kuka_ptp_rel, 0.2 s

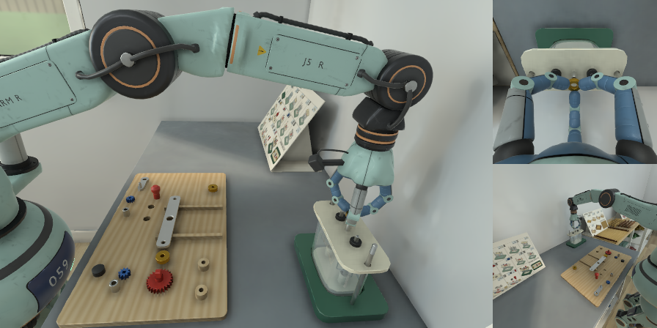R joints 4 58 37 0 80 -63, 688 -43 170, 1 0 -100, 51 86 1, 16, tips 0 -17 133, 13 7 132, -13 7 133. Torso joints 313. Base. Camera 442 -410 492, 9 86 -49, 100 -8 4

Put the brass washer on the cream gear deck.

PTP_REL {A1 0.00, A2 0.02, A3 0.14, A4 0.00, A5 -0.15, A6 0.00}
GRIP(1.2)
